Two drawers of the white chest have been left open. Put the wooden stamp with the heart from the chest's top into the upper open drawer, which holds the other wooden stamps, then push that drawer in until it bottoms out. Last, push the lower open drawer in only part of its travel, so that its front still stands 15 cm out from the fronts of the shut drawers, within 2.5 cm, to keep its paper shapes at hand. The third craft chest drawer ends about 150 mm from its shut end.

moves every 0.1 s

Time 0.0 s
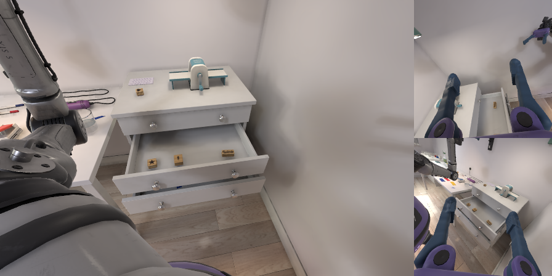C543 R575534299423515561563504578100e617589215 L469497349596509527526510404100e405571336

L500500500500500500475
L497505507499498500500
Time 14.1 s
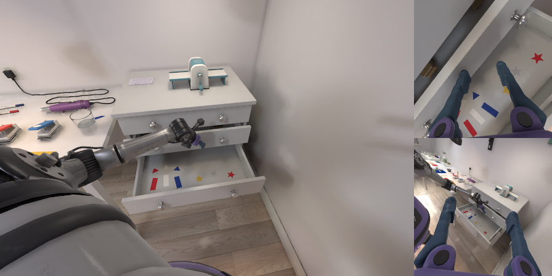C543 R575534299423515561563504578100e617589215 L487646401522582553589506454054e411595323

L495500524
L497500517501499500500
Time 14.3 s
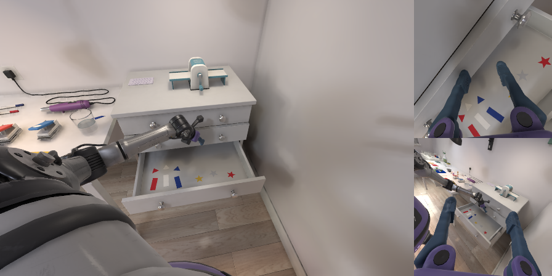C543 R575534299423515561563504578100e617589215 L486645407522581554589506454055e413594325

L498501510
L499501504
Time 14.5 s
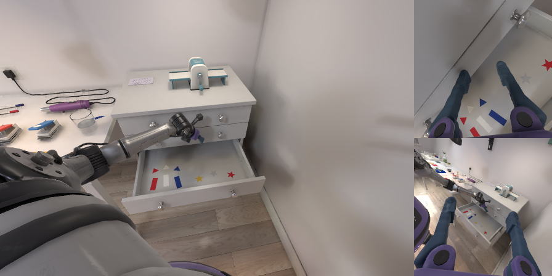C543 R575534299423515561563504578100e617589215 L486646410522581554589507455055e414594326

L500500501
hold
hold
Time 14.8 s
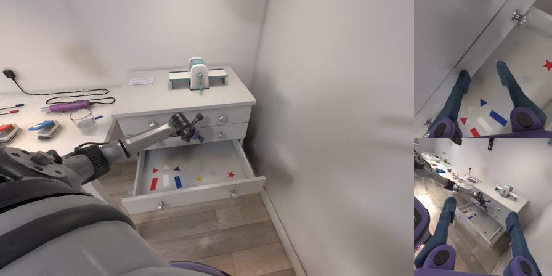C543 R575534299423515561563504578100e617589215 L485646410522581554589507455055e414594326

L503501487
L505503473499501499500
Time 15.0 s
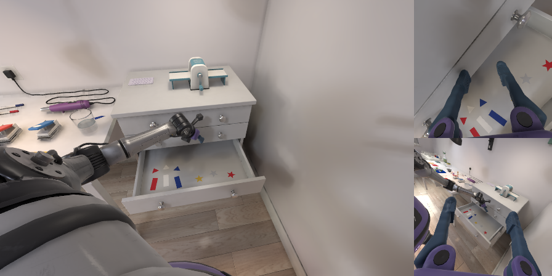C543 R575534299423515561563504578100e617589215 L486646408522581554589506455055e414594325

L507505460496502498500
L510505452494502497500
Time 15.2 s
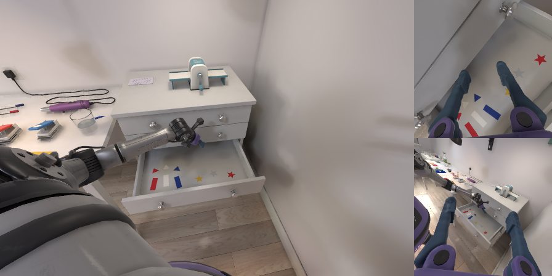C543 R575534299422515561563504578100e617589215 L487647399524582552588504453055e410595323

L511506448492502495500
L511506447491503495500
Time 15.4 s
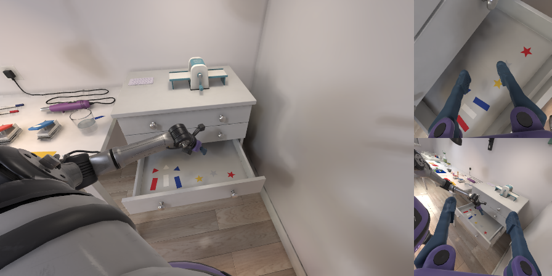C543 R575534299422515561563504578100e617589215 L490648388527584547588498452055e407596319

L511506447490504495500
L511506447490504494500
